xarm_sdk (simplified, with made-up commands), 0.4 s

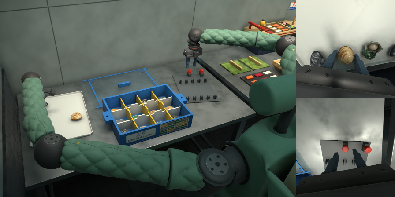R 882 -184 91, 0 0 -100, 0 -100 0, 44. L 824 759 24, 0 0 -100, -86 51 0, 52. Base. Camera -316 689 929, 71 -34 -61, -41 -91 4
right.set_servo_cartesian([882.1, -183.8, 91.3, 179.9, -0.1, 0.1])
right.set_gripper_position(338)
left.set_servo_cartesian([823.6, 758.8, 23.7, -180.0, -0.1, -120.9])
left.set_gripper_position(403)
base.move(0.0, 0.0, 0.0)

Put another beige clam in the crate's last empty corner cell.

right.set_servo_cartesian([881.8, -184.2, 91.6, 179.9, -0.1, 0.1])
left.set_servo_cartesian([823.0, 758.6, 20.0, -180.1, 0.1, -120.9])
left.set_gripper_position(357)
